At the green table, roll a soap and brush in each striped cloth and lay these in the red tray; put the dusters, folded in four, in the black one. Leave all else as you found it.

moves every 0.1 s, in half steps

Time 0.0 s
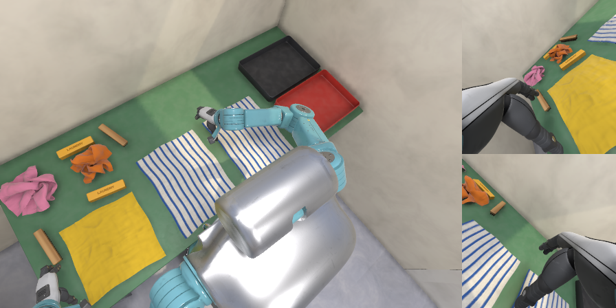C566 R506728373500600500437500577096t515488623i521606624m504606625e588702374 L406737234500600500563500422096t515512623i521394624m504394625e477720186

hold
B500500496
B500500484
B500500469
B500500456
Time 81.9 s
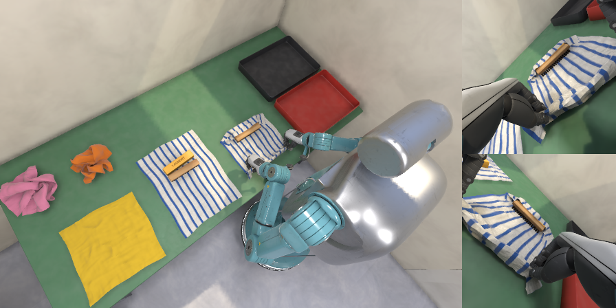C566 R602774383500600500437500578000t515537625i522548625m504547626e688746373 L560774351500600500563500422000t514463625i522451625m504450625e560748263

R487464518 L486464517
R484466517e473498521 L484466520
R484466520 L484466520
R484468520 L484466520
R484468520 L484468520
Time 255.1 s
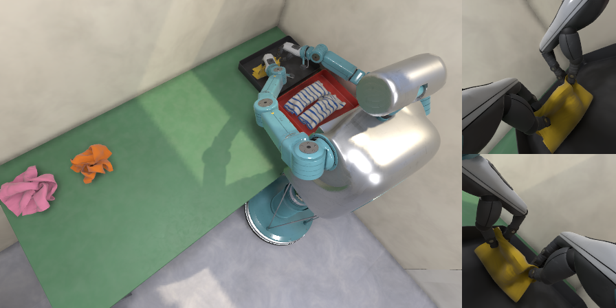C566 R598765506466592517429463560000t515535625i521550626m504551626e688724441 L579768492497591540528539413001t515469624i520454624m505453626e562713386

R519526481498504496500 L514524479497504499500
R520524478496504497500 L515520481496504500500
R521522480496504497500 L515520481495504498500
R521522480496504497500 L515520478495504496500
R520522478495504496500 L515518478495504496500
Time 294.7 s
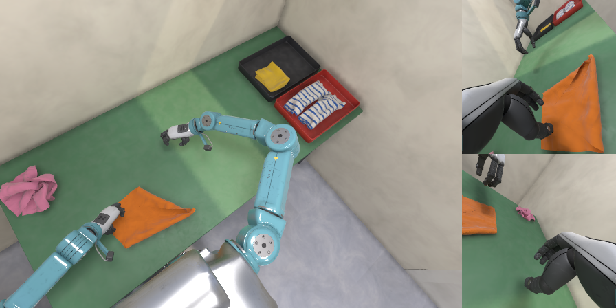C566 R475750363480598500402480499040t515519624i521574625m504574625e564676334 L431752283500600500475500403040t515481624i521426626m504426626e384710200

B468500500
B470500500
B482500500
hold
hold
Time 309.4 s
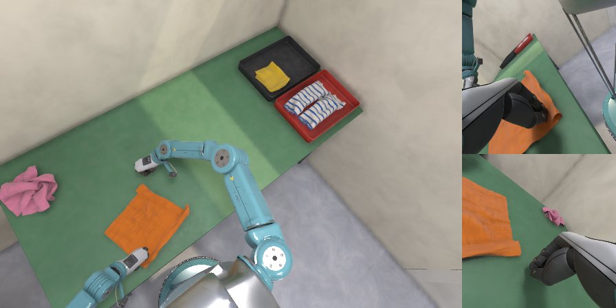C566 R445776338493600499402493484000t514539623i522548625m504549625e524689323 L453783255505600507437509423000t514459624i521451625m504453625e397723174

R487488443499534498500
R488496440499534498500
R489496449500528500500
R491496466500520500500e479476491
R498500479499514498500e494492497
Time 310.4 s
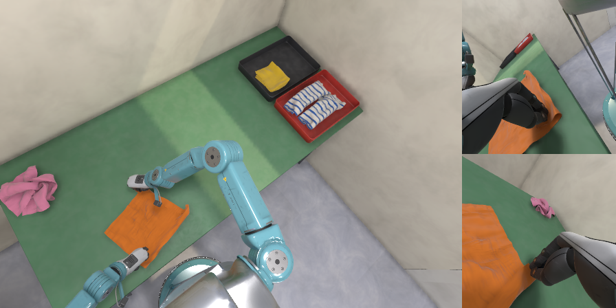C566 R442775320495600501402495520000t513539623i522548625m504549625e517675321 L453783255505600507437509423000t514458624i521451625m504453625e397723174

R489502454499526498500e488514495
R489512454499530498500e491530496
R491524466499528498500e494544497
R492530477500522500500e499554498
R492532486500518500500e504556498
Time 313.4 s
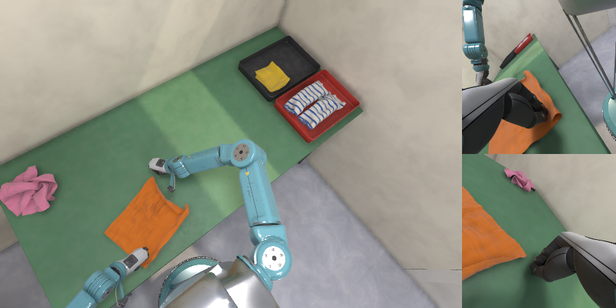C566 R458780342496600502410495543000t513542624i520548625m504548625e538688327 L453783255505600507437509423000t514458624i521452625m504453625e397724174

R517454514503486505500t503504499i500499499m501500499
R513456511501486506500t502501500i501502501m500502500
R512466509502488504500t502501499
R506480506t502502499i501499500
R502494504500498500500i500498499m500499499
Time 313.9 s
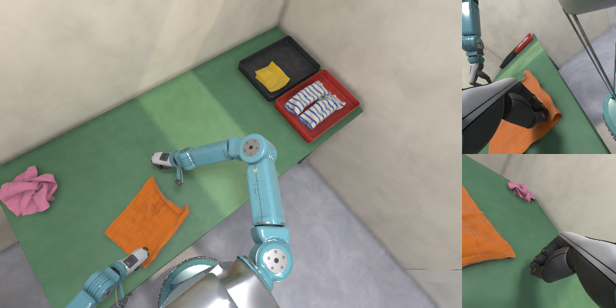C566 R461771345492600504406491533000t513542624i521551626m504551626e544680328 L453783255505600507437509423000t514458624i521452625m504453625e397723174

R500500500t501503499
Rm501498499
hold
Re507510501
Re516520500
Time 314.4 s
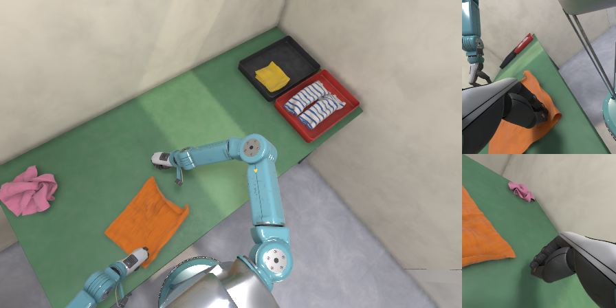C566 R461771345492600503406491533000t514542624i522551625m505550625e545680328 L453783255505600507437509423000t514458624i521452625m504453625e397723174

Rt501502499e522528499
Re524532498
Re521536498
Re525538496
Re524540494
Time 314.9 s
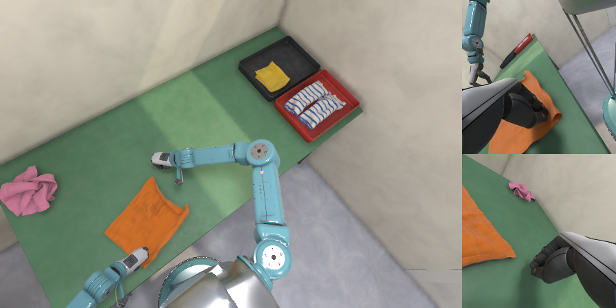C566 R461771344492600503406491533000t514542623i522550625m505550625e551689328 L453783255505600507437509423000t514458624i521452625m504453625e397723174

Re523540492
Re518544491
Re517544489
Re516542487
Re513542486
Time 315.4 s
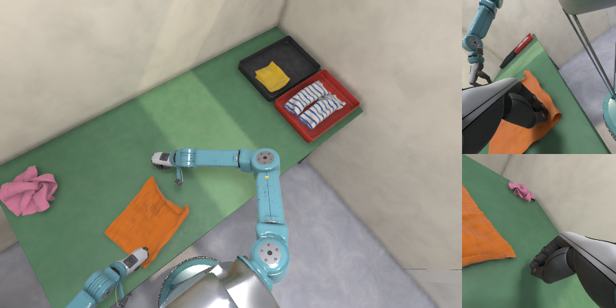C566 R461771345492600503406491533000t514542623i522550625m505550625e555700325 L453783255505600507437509423000t514458624i521452625m504453625e397723174

Re512544484
Re508544482
R496500497500494500500t501500500i500501500m500502500e502530487 L498492501t502495498i499504499m500499500
R493498492499488498500t501490501i501511501m499511501e494510497 L496476500t501505500i500492501m500489501
R489498488499480498500t501480501i500521501m499519501 L489462506500496500500t501516501i500482501m499481501
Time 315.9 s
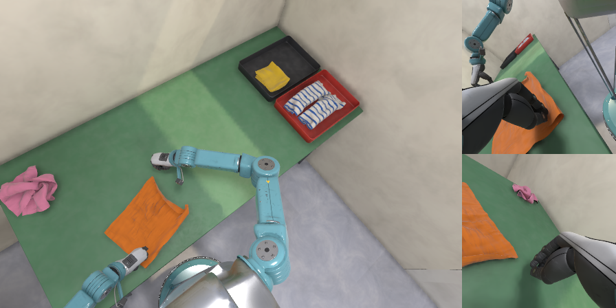C566 R461771344492600502405492529000t514540624i522553626m504553625e557709322 L453781255505600507437509423000t514459624i521451625m504451625e396722174

R485498485499476498500t501478501i500523501m500521500 L482458512500488500500t501518501i501479501m499479501
R484498483501478497500t500485500i499516499 L474464519498480501500i500482499m500485500
R487500484501482497500t501493500i499507499m500508500 L463474524498472501500
R488502486498484496500m500503500 L461484528498468501500
R489502488498484496500 L459486529498466501500e500500504
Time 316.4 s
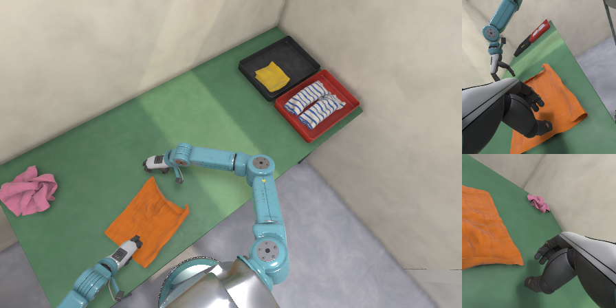C566 R457770339495600500401495509040t515519624i521575625m504574626e552708323 L444772261503600506457507410033t515477625i521429626m504429625e395721174

R489502488501484497500 L460486531498466501500
R488502486501484497500 L458486532498466501500
R490500485498484496500 L459486529498466501500
R489500488498484496500 L459486529498466501500
R488502486501484497500 L458494532498466501500
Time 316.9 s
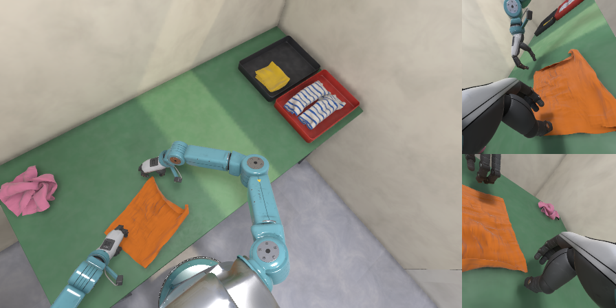C566 R454771336497600500400497495040t515519624i521575625m504574625e547708322 L434769268501600505484505401033t515477625i521429626m504429625e396722177

R488506486501486497500 L457502534498466501500
R488506486501484497500 L455510535498466501500
R490506485499484498500 L455518535498466501500
R491506487500486500500 L459518533498470501500
R492508489502488499500 L467514527498476501500
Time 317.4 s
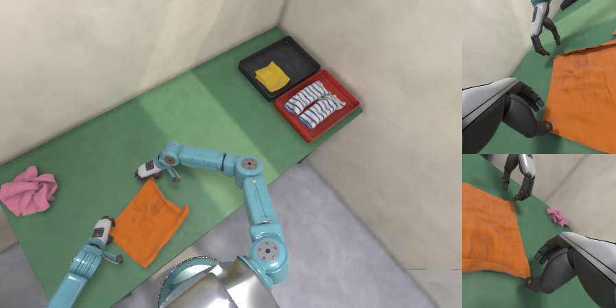C566 R451772332499600500402499480040t515519624i521575625m504574625e543709322 L421772278500600503517503402033t515477625i521429626m504429625e400726183

L479510516498484501500
R498502496499498498500 L492504507
L498500501500498500500
R500500500500500500500 L500500500
hold
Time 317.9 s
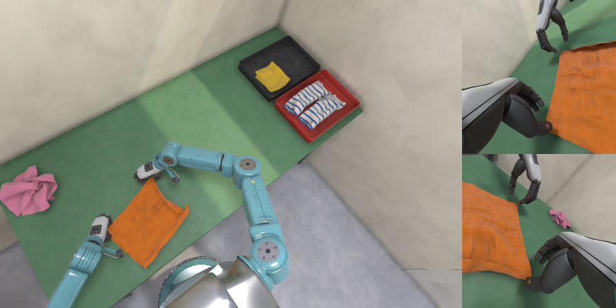C566 R451773331500600500402500478040t515519624i521575625m504574625e541710321 L419773279500600502522502403033t515477625i521429626m504429625e401727185

R500506500 L500508500
R500518500 L500518500
R498530501 L500530500
R499536503 L498536501e504506500
R500536500 L497538499
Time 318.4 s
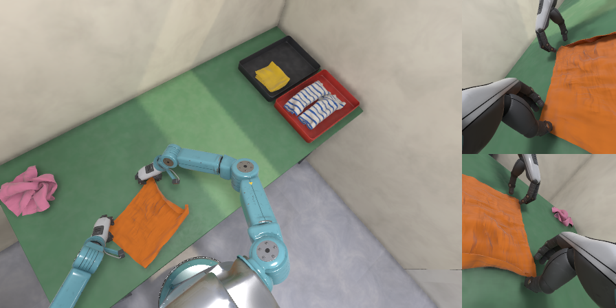C566 R451779332500600500402500478040t515519624i521575625m504574625e540712320 L419780280500600502522502403033t515477625i521429626m504429625e402728185

R500532500 L497530499
R500522500 L502522499
R500516500 L500514500
L500508500
L500508500
Lt501500500
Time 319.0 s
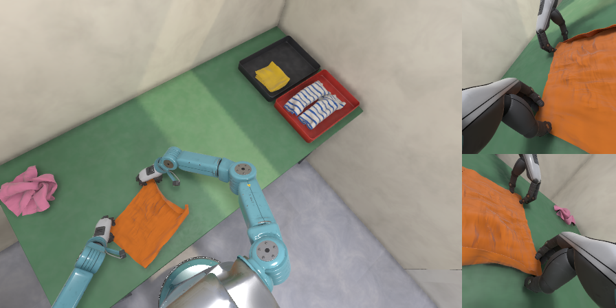C566 R451783332500600500402500478040t515519624i521574625m504574625e538715318 L419783280500600502522502403034t514478625i521429626m504429625e403729185

hold
Rt500502500i501500500m500499500 Lt502497500i500501500m500501500
Rt500506500i500495500m500495500 Lt501494500i500506500m500505500
hold
Rt500505500m500495500 Lt501494500i500506500m500505500
Rt500505500i500495500m500495500 Lt501494500i500506500m500505500
R501504502i500495500m500495500 Lt501494500i500506500m500505500
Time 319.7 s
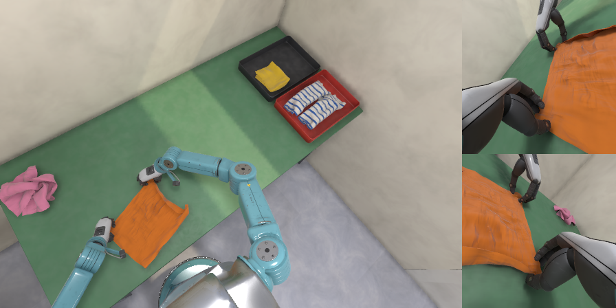C566 R451783332500600500402500478030t516524625i521570625m504569625e538715318 L419783279500600502522502403025t514474625i521435626m504434625e403729185

Rt500505500i500495500m500495500 Lt501494500i500506500m500505500
Rt500505500i500495500m500495500 Lt501494500i500506500m500506500
Rt500505500i500495500m500495500 Lt501493500i500506500m500506500
Rt499505500i500494500m500495500 Lt501493499i500507499m500506499
Rt499505500i500494500m500494500 Lt501493499i500508499m500506499
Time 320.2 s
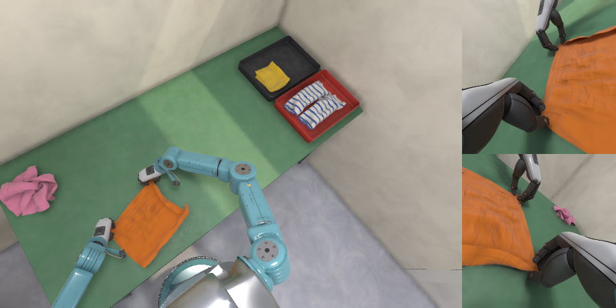C566 R450783332499600500402499478016t516532625i521564626m504561626e538715318 L419783280500600503522503403008t515467625i521443626m504443625e403729185

Rt500505500i500493500m500494500 Lt500493499i500508499m500505500
Rt500505500i500492499m500494500 Li500503499m500505500
Rt500505500i500497499m500494500 Lt500496500m500505500
Rt500505500m500494500 Lt500496500i499500499m500505500
Rt500506499m500494499 Lt500496500m500504500
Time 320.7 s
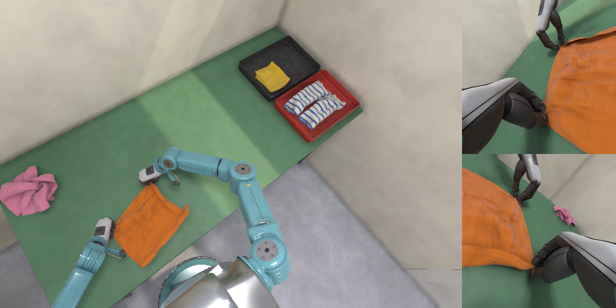C566 R450783331499600500402499478004t515537625i522560626m504553626e538715318 L419783280500600503522503403000t515460624i522445626m504450625e403730185

Rt500506499m500494499 Lt500495500
Rt499507499 Lt500495500
L498508496t500495500
Rt500505498i499496499 Lt500498499i500504499m501502500
Rt500509497i499493498m501495498 Lt500494497i500507498m501503499
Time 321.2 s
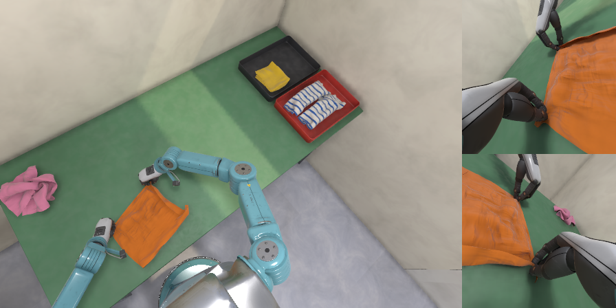C566 R450783331499600500402499478000t516541625i521560626m504550627e538715318 L419783280500600503522503403000t515456625i521445626m504452626e403730185

Rt500512495i499491497m501494496 Lt501488496i499511497m501505498
Ri500493498
Rm500494497
Lt501489496
Lt501488496i499510497
hold
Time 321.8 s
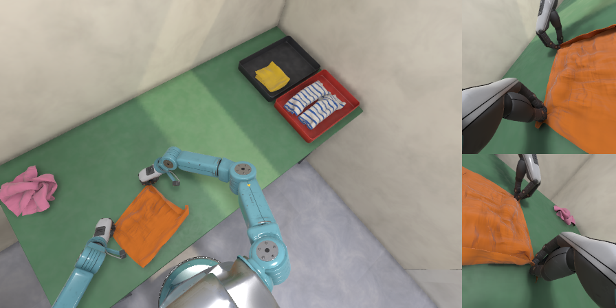C566 R450783331499600500402499478000t516542624i521557625m504550626e538715318 L419783280500600503522503403000t515455625i521447626m504455625e403730185

hold
Li499510496
R501504502 L499506498
R501494502 L499496498
R503482501e506484511 L499484498
R501468502 L497468499
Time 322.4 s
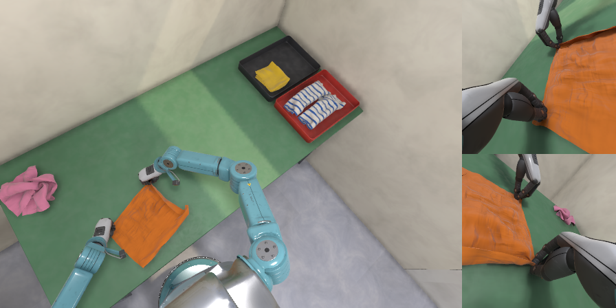C566 R451783332500600500402500478000t516542624i521557625m504549626e539713319 L419783279500600502522502403000t515454625i521447626m504455625e403729185

R500460500 L500460500
R500464500 L500466500
R500474500 L500474500
R500486500 L500486500t500502499i500503499m500494500
L500496500
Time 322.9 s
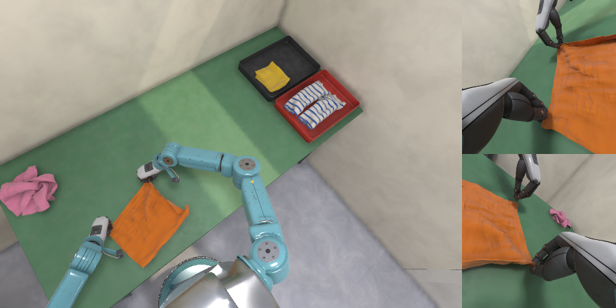C566 R451774332500600500402500478000t516542624i521557625m504549626e541710321 L419774279500600503522503403000t515454625i521447626m504455625e401727185

Lt500502500
Lt500497499i499506498m500498501
hold
Lt500496499
Lt500497499i500504499
Lt500498499i500503499
hold
Lt500499499m500499500
Lt500498499i500503499
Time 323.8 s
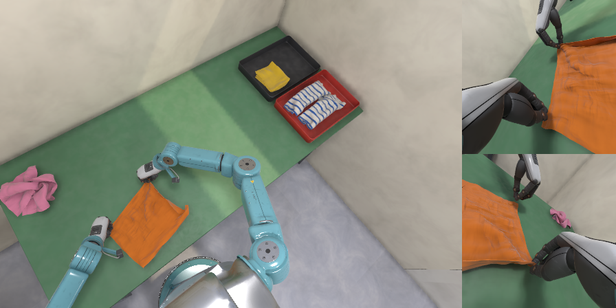C566 R451774332500600500402500478000t516542624i521557625m504549626e541710321 L419774279500600502522502403000t515458624i521448626m504451625e401727185

Lt500497499m499500500
Lt500496499
hold
Lt500497499
Lt500498499m501500500
hold
hold
Lt500497499
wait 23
Li500502499
hold
hold
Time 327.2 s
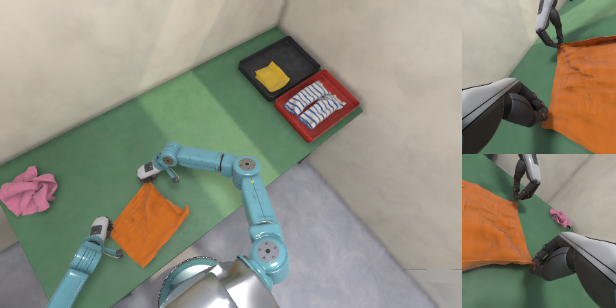C566 R451774332500600500402500478000t516542624i521557625m504549626e541710321 L419774279500600502522502403000t515457624i522448626m504451625e401727185

L501500502500508500500
L502502504500518500500t500503500i500497501m499495501
L501504506501526502500t499516501i501485502m499485502
L502506508500530500500t499527500i500477500m500475501
L504506507500532500500t500526500i499477500m500481500
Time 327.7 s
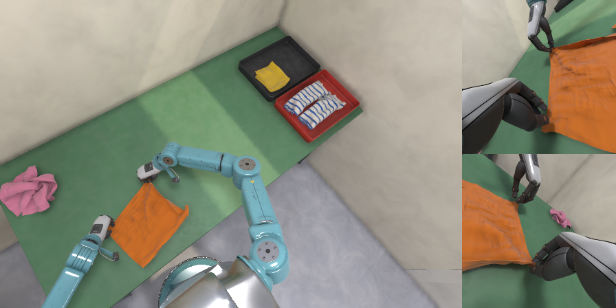C566 R451774332500600500402500478000t516542624i521557625m504549626e541710321 L419775280499600503508503400008t515465625i522440627m504442626e399724186

L503506505500534500500t500517499i499484498m500484499
L503506505500534500500i499493499
L504506507502532499500t500502500
L504504507502526499500
L503504505500520500500
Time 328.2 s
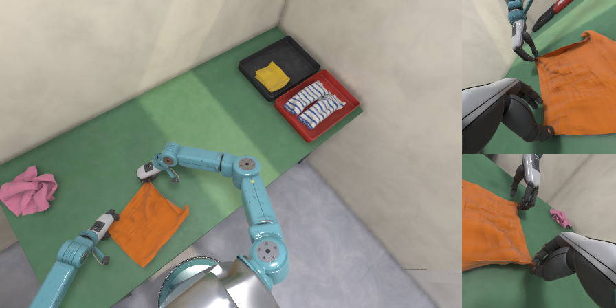C566 R451774332500600500402500478000t516542624i521557625m504549626e541710321 L420776282501600503476503403049t514486624i521421626m504422625e397720188

L501504502500512500500t501499500i500501500e496488509
L500504500
L500506500
L502512499
L500516500
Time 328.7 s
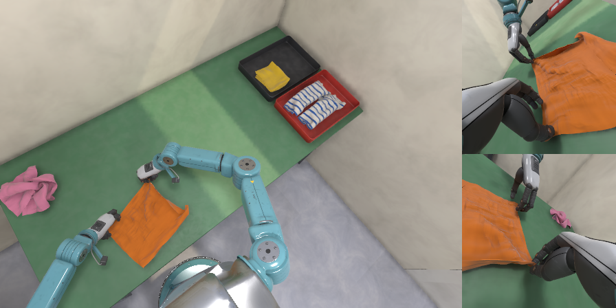C566 R451774332500600500402500478000t516542624i521557625m504549626e541710321 L421778283501600503471503404048t515485624i521422626m504422625e396719189

L500522500
L500522500
L500520500
L500516500
L500512500
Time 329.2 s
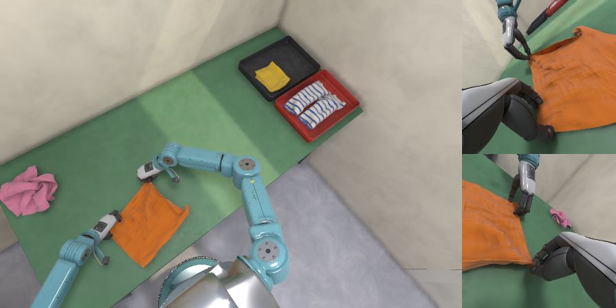C566 R451774332500600500402500478000t516542624i521557625m504549626e541710321 L421783283501600503471504404049t515486624i521422626m504422625e398721190

hold
hold
L499508498t500497500i500504499m500503500
Lt500495500i500506499m500505500
hold
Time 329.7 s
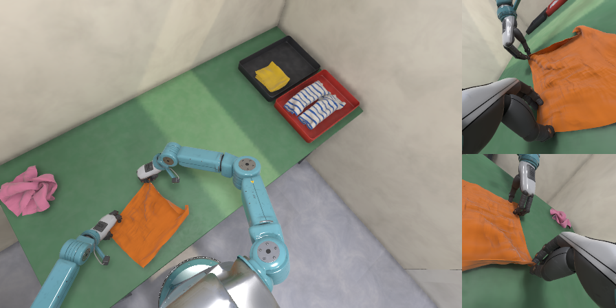C566 R451774332500600500402500478000t516542624i521557625m504549626e541710321 L421783283500600503471503404046t515485624i521425625m504424625e398721190

Lt500495500i500504500m500505500
Lt500495500i500504500m500505500
Lm500505500
Lt500495500i500504500m500505500
Lt500495500m500505500
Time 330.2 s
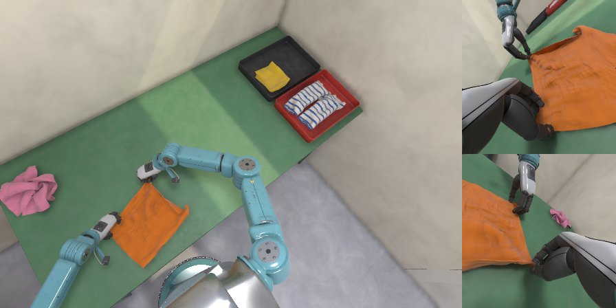C566 R451774331500600500402500478000t516542624i521557625m504549626e541710321 L421783283500600503471503404036t515483624i521432625m504433625e398721190

Lt500494500i500503500m500505500
Li500503500m500505500
Lt500494500i500503500m500505500
Lt500494500i500503500m500505500
Lt500494500i500503500m500505500
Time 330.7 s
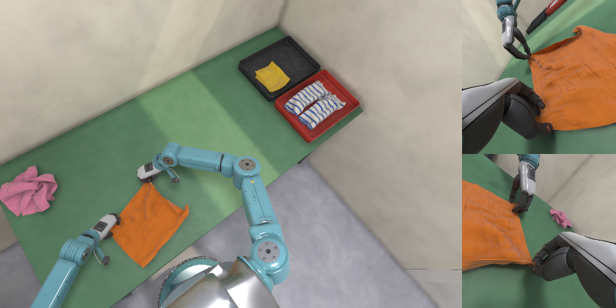C566 R451774332500600500402500478000t516542624i521557625m504549626e541710321 L421783283500600503471503404027t514480625i521436625m504440625e398721190

Lt501493500i500503501m500505500
Lt501493500i500503501m500505500
Lt501492500i500504500m500505500
Lt501492500i500507500m500506500
Lt500492500i500507500m500506500
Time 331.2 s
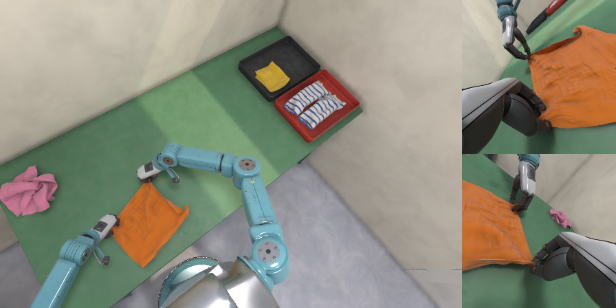C566 R451774332500600500402500478000t516542624i521557625m504549626e541710321 L421783283500600503471503404014t515474625i521442626m504448626e398721190

Lt500491500i500506500m500506500
Lt500491499i500507499m500505499
Lt501491499i500507499
Lt501491499i500506499
Li500505499
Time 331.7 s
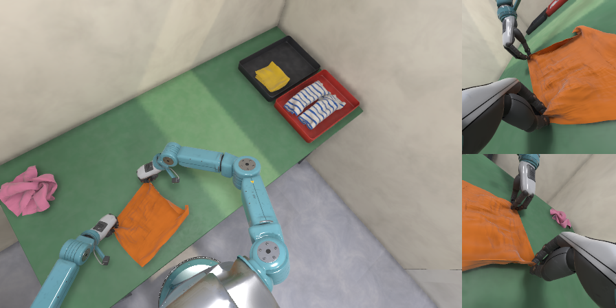C566 R451774332500600500402500478000t516542624i521557625m504549626e541710321 L421783283500600503471503404000t514466625i521451625m504453625e398721190

Lt501493499
Lt501495499i500501500
Lt501491497i499504498m501502499
Lt502486496i499508497m501504498
Lt502483494i499509496m501505497
Lm500505498
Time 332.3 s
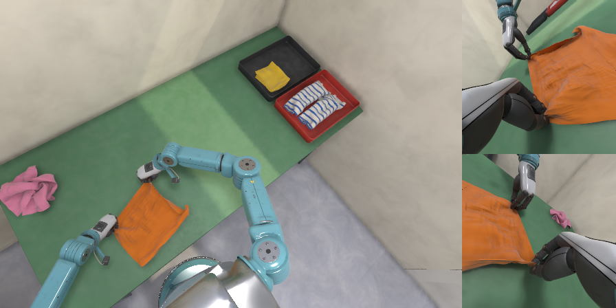C566 R451774332500600500402500478000t516542624i521557625m504549626e541710321 L421783283501600503471503404000t514465625i522452625m504453625e398721190

hold
hold
Lt502484495
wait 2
L499498498
L499486498
L500470500
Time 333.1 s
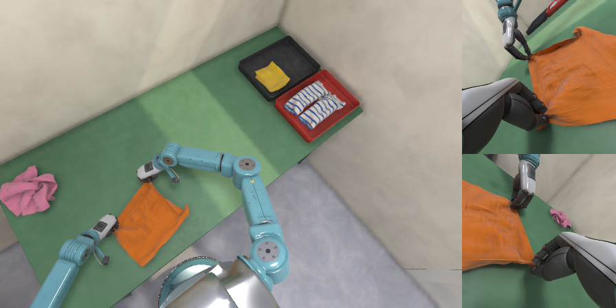C566 R451774332500600500402500478000t516542624i521557625m504549626e541710321 L421783283501600503471503404000t514464625i523452625m503454625e398721190

L500462500
L500464500
L500472500
L500486500
hold
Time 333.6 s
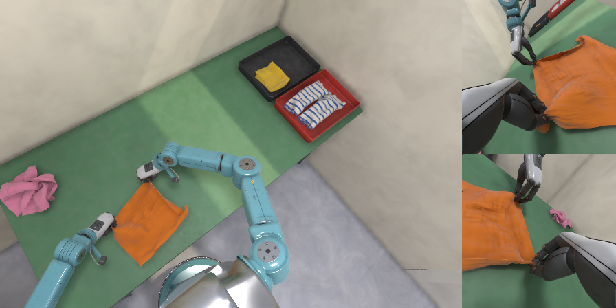C566 R451774332500600500402500478000t516542624i521557625m504549626e541710321 L421775283501600503471503404000t514464625i523452625m503454625e396718189

hold
hold
R495484503501498502500 L495482503501500502500
R491464505503496505500 L491464505502498504500
R488446507506494506500 L485448506504494507500
R484438509507494508500 L483438507505494509500
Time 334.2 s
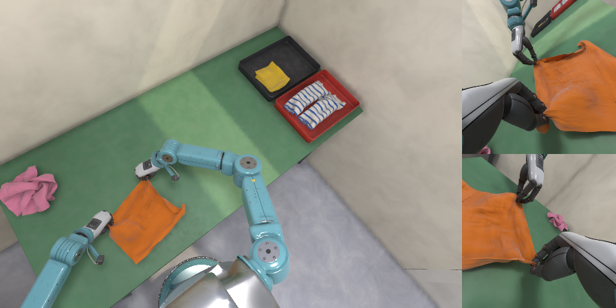C566 R449767333497600502403498475000t516542624i521557625m504549626e541707322 L419768284498600505473504404000t514464625i523452625m503454625e394716189

R482432509506494511500 L482430509506494511500
R482432509506494511500 L481430510505494509500
R482430509507494508500 L481432510505494509500
R482432512507494508500e494470510 L479432511507494510500
R478432514506496511500e491470509 L477432512507496510500e486466508
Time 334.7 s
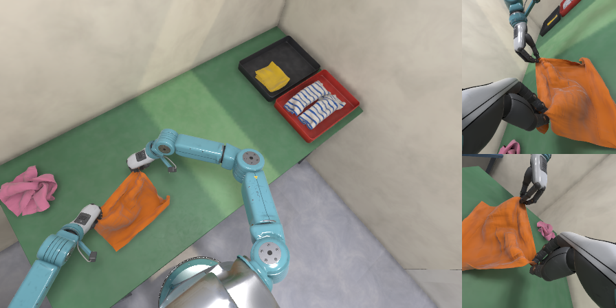C566 R444749335488599508405491470000t516542624i521557625m504549626e541701325 L413749286489599510478507403000t514464625i523452625m503454625e391709190

R476434515506498511500 L476432515505498509500
R475434516505500509500 L475434516505500509500
R475436516507500508500 L475436516506500511500
R475434516507500510500 L475434516506500511500
R475434516506500511500 L475434518507500510500
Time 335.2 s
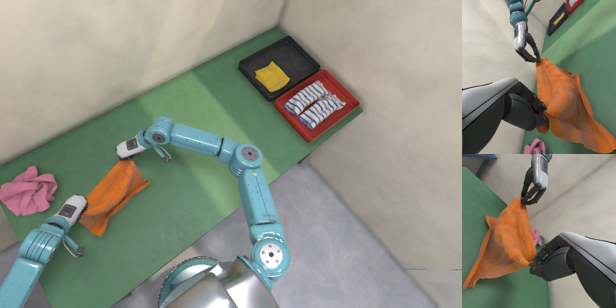C566 R437731340479597513406485468000t516542624i521557625m504549626e537694326 L406731291480597515478511403000t514464625i523452625m503454625e388701193

R475434516506500511500 L475434516507500510500
R473434517506500511500 L475436516506500511500
R475436516507500510500 L475436516505500509500
R476438515507500508500 L475436516505500509500
R479446511505500509500e484472500 L478446514505500509500
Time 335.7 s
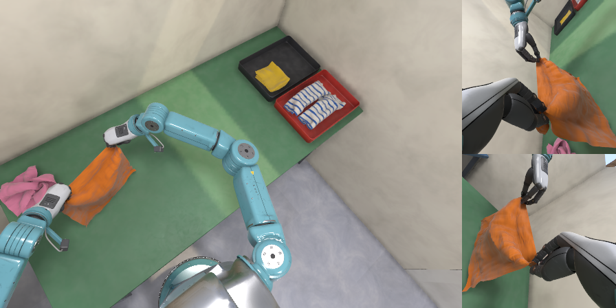C566 R430713344471594518408478467000t516542624i521557625m504549626e531688326 L399713295472594520477514404000t514464625i523452625m503454625e387693197

R482460509504500507500 L483460511504500507500
R492478507 L491478505
hold
R500500500 L500500500
hold
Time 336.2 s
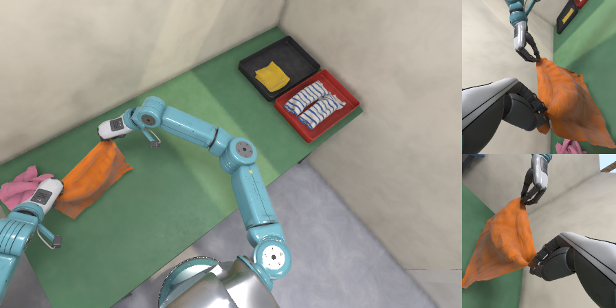C566 R427708346468593520409476467000t516542624i521557625m504549626e530685325 L397708297469592522476515404000t514464625i523452625m503454625e387690198

hold
hold
hold
hold
hold
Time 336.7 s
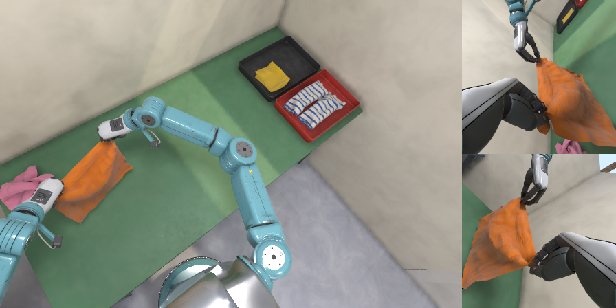C566 R427708346468593520409476467000t516542624i521557625m504549626e530685325 L397708297469592522476515404000t514464625i523452625m503454625e387690198

hold
hold
hold
hold
hold
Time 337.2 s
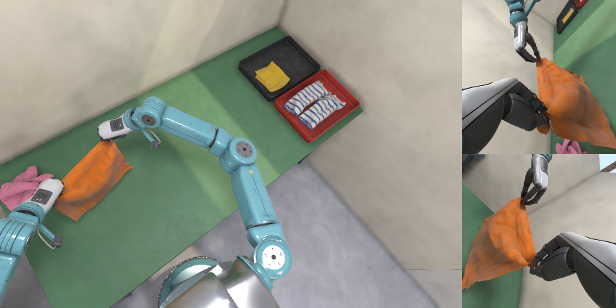C566 R427708346468593520409476467000t516542624i521557625m504549626e530685325 L397708297469592522476515404000t514464625i523452625m503454625e387690198

hold
hold
hold
hold
hold
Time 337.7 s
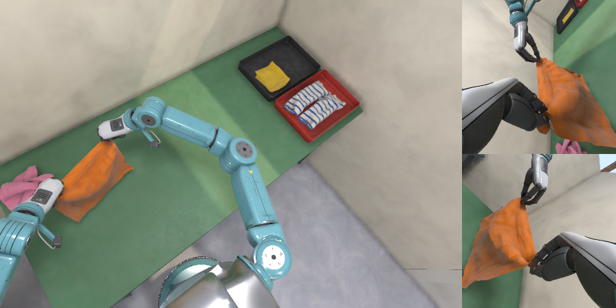C566 R427708346468593520409476467000t516542624i521557625m504549626e530685325 L397708297469592522476515404000t514464625i523452625m503454625e387690198

hold
hold
R505512497499500498500 L505512497499500498500
R511528494498500496500 L510528493498500496500
R518542491497500495500 L517542489497500495500
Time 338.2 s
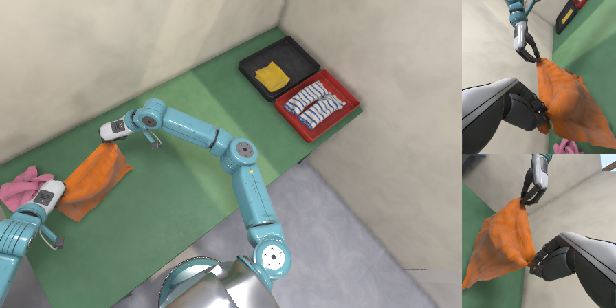C566 R429711345469593519409477467000t516542624i521557625m504549626e531686326 L398711296470593521476514404000t514464625i523452625m503454625e387692197

R520548487496500493500 L520548487496500493500
R525548484493500492500 L525548484495500491500
R529544482493500492500 L529546482495500491500e500516487
R534540479494500489500 L536540478493500492500
R539536475494500489500 L539536475493500490500
